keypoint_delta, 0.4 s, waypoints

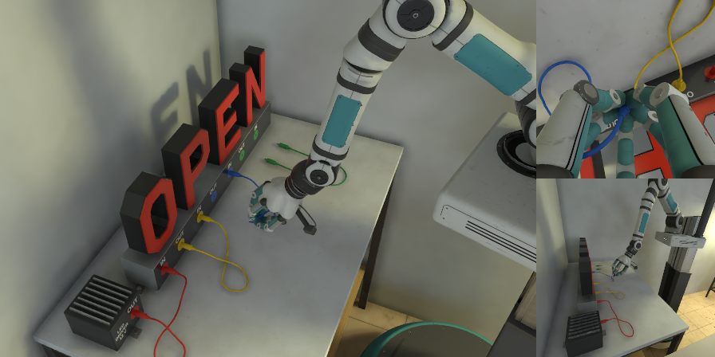R -24 1017 910, -57 81 14, -81 -58 9, 7, tips 0 -13 143, 11 -4 143, 6 9 143, -6 9 142, -11 -3 143. Base. Camera 1117, 0 70 72, 100 0 0

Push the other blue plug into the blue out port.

R510531536443455511466456523t500514491i480507486m488483486r511484487l521506485 B500500500
